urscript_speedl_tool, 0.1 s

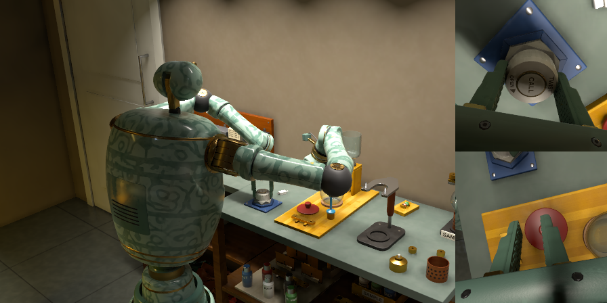R 232 788 1687, -36 87 33, 69 1 73, 23. L 87 883 1784, 0 100 0, 98 0 -18, 52. Base. Camera 929, -2 37 93, 100 5 0

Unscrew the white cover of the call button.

speedl(in_tool([0.000, 0.000, 0.000, 0.00, 0.00, 0.00]), a=5) # right
rq_move(202) # right
speedl(in_tool([0.000, 0.000, 0.000, 0.00, -0.01, -0.12]), a=5) # left
rq_move(111) # left
set_base([0.000, 0.000, 0.00])
